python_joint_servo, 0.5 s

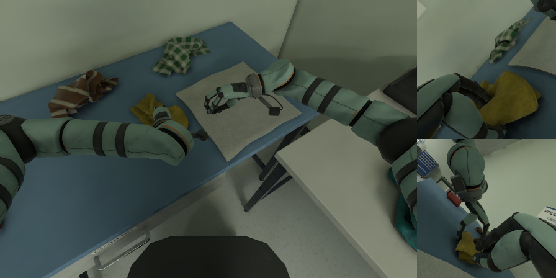R joints 67 42 -60 76 -52 65 75, 518 -10 866, -11 60 -79, -13 78 61, 3, tips 13 31 104, 17 46 106, 3 48 105. L joints 69 42 -77 119 67 -142 166, 500 127 823, 30 14 -94, -85 -41 -33, 38, tips 13 -14 104, 18 -65 105, 3 -65 105. Torso joints 189. Base. Head 0 48. Camera 170 0 1292, 51 0 -86, 0 -100 0
right.servo_j([1.164, 0.739, -1.042, 1.324, -0.908, 1.128, 1.304])
right.gripper.move(0.003)
right.move_thumb(0.013, 0.031, 0.104)
right.move_index(0.017, 0.046, 0.106)
right.move_middle(0.003, 0.048, 0.105)
left.servo_j([1.205, 0.726, -1.346, 2.085, 1.176, -2.484, 2.894])
left.gripper.move(0.038)
left.move_thumb(0.013, -0.014, 0.104)
left.move_index(0.018, -0.065, 0.105)
left.move_middle(0.003, -0.065, 0.105)
torso.move(0.189)
base.move(0.000, 0.000, 0.000)
head.move(0.000, 0.839)

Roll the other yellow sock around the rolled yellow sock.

right.servo_j([1.166, 0.741, -1.042, 1.327, -0.908, 1.127, 1.306])
right.gripper.move(0.004)
right.move_index(0.018, 0.050, 0.106)
right.move_middle(0.002, 0.048, 0.106)
left.servo_j([1.157, 0.716, -1.301, 2.077, 1.121, -2.495, 2.846])
left.gripper.move(0.023)
left.move_thumb(0.013, -0.021, 0.104)
left.move_index(0.018, -0.055, 0.106)
left.move_middle(0.003, -0.056, 0.105)
